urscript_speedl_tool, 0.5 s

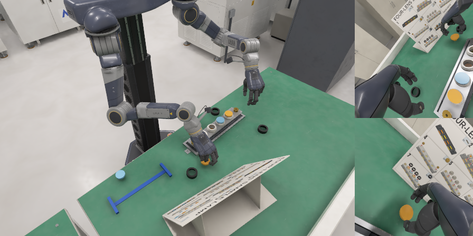R 102 847 578, 0 100 0, 66 0 -75, 52, tips 15 13 124, 24 81 125, 6 80 125, -10 40 66, -21 39 59. L 314 734 830, 0 100 1, -20 -1 98, 51, tips 15 -14 124, 24 -80 125, 6 -80 125, -10 -40 66, -21 -39 60. Base. Camera 906, -2 72 69, 100 3 0

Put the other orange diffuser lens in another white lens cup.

speedl(in_tool([-0.001, 0.000, 0.051, 0.00, 0.00, 0.00]), a=5) # right
rq_move(135) # right
set_thumb([0.000, 0.006, 0.000]) # right
set_index([0.000, -0.005, 0.000]) # right
set_middle([0.000, -0.004, 0.000]) # right
set_ring([0.000, -0.002, -0.001]) # right
set_little([0.000, 0.000, 0.000]) # right
speedl(in_tool([0.000, 0.000, 0.000, 0.00, 0.00, 0.00]), a=5) # left
rq_move(121) # left
set_thumb([0.000, 0.000, 0.000]) # left
set_index([0.000, 0.000, 0.000]) # left
set_middle([0.000, 0.000, 0.000]) # left
set_ring([0.000, 0.000, 0.000]) # left
set_little([0.000, 0.000, 0.000]) # left
set_base([0.000, 0.000, 0.000])
